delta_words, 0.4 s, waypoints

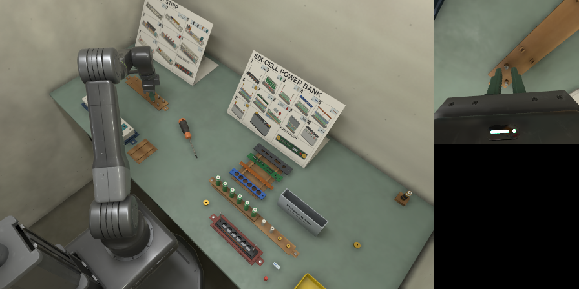R -282 1073 957, 0 100 0, -10 0 100, 18. Base. Camera 1944, 1 84 54, 100 -1 0

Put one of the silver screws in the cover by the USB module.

R left 1 down 22 tipaway 0 B500500500
